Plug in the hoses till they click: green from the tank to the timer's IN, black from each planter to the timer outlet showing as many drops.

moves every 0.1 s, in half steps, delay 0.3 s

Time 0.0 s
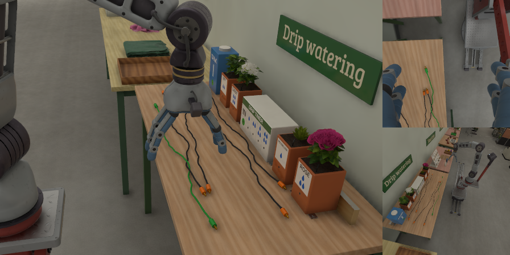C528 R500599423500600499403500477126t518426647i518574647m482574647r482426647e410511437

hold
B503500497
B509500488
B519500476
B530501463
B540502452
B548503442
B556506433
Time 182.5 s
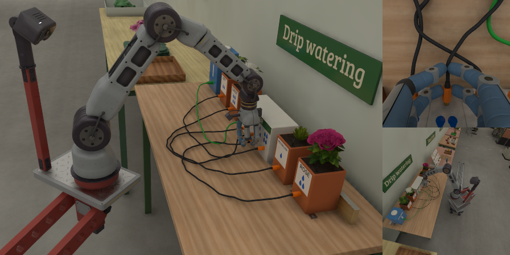C528 R560679570507600502470500595000t518494647i518510647m482513646r482489645e479564551

R516496506
R518496504
R518496504
R515496504
hold
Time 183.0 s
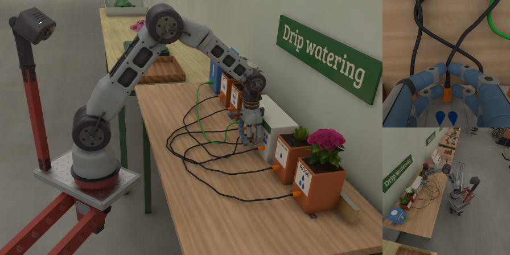C528 R562678570506600502470500596000t518494647i518510647m482513646r482489645e481565551

hold
R507496503
R501496502
R498496501
R497496500
R497496500
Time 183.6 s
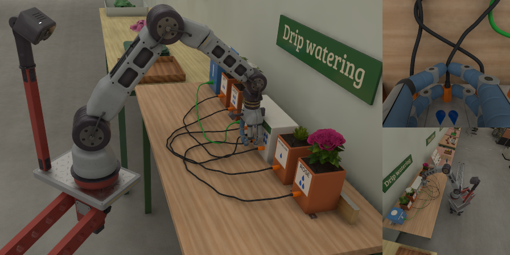C528 R563679570506600502470500595000t518494647i518510647m482513646r482489645e481566551

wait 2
Rt500529481i500459471m500462476r500536476
R500496500t500512491i500477486m500478489r500520489
Rt500492498i500502497m500500498r500498499
Rt500485500i500512500m500508501r500490501
Rt500485501i500514501m500509501r500490501
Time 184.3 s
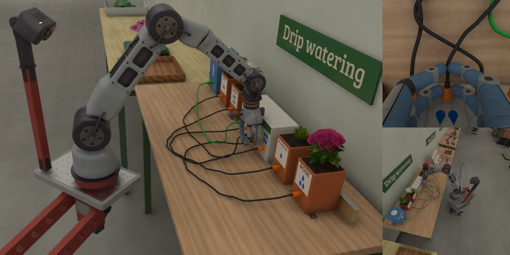C528 R562678570507600502470500596000t518494647i518510647m482514646r482488645e481565551

Rt500490501i500513501m500508501r500491501
Rt500498500i500504500m500503500r500497500
R499494498t500499500i500502500m500502500r500498500
R497484500t500495500i500504500m500505500r500496500
R492466499t500492500i500507500m500508500r500492500
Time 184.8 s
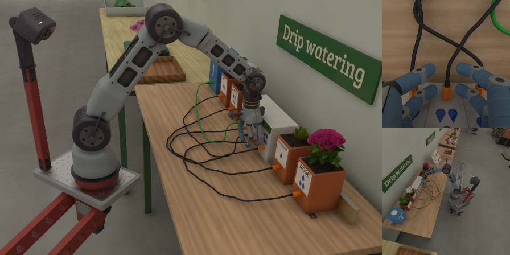C528 R562678570507600502470500595030t518477647i518523646m482522647r482477646e480565551

R485448496t500490500i500510500m500510500r500490500
R470430492t500490500i500511500m500511500r500489500
R452420488t500490500i500511500m500511500r500489500
R434418483t500493500m500508500
R420422478
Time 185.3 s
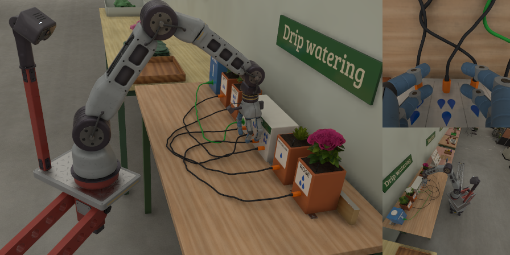C528 R560670570508600502470500595048t518468647i518532646m482531647r482469646e476562550

R420434478r500498500
R429448480
R445464485
R461476491
R479486495
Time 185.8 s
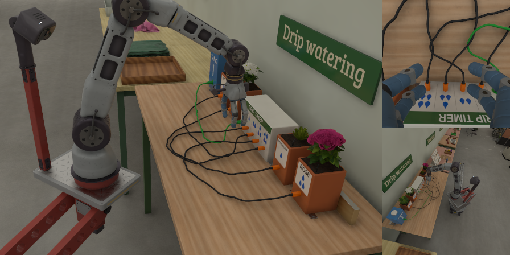C528 R543651566508600502470500595065t518459647i518540646m482540647r482460646e456552545

R492494499
hold
R500500500
hold
hold
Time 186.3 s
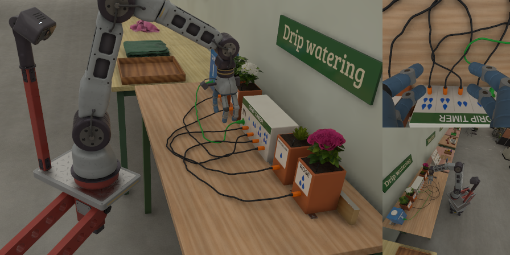C528 R536647564508600502470500595065t518459647i518540646m482540647r482460646e446549543

hold
hold
hold
hold
hold
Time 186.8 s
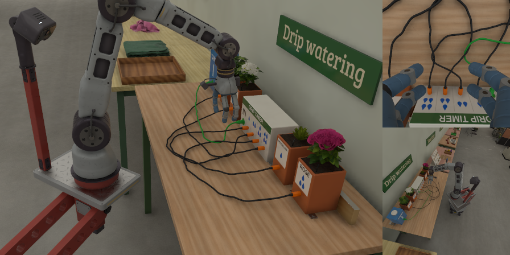C528 R536647564507600502470500595065t518459647i518540646m482540647r482460646e446549543

hold
hold
hold
hold
hold
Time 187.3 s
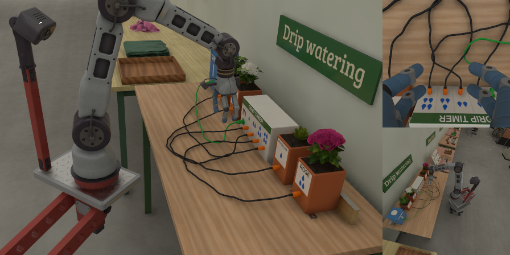C528 R536647564507600502470500595065t518459647i518540646m482540647r482460646e446549543

done
